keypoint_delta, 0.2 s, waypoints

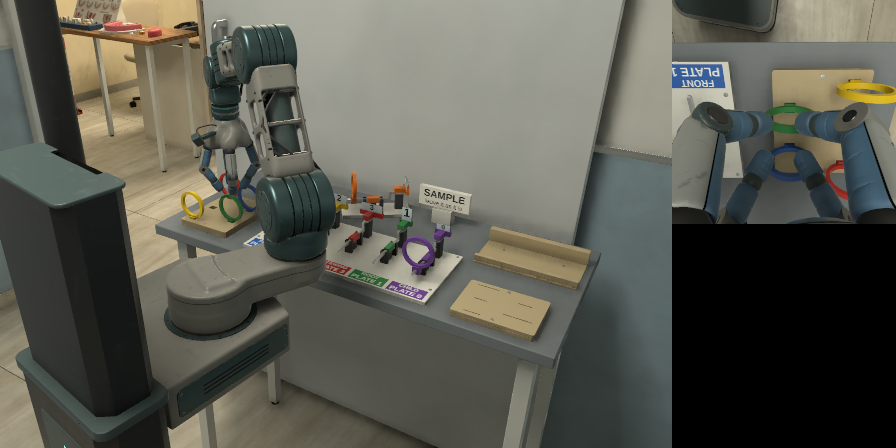R -239 564 1316, 1 100 0, -24 1 97, 36, tips 0 -28 158, 28 0 158, 0 27 157, -27 0 157. Base. Camera 682, 0 45 89, 100 -1 0

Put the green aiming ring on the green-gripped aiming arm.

R496501502498500506500499498t500499500i500500500m500500500r500500500 B500500500
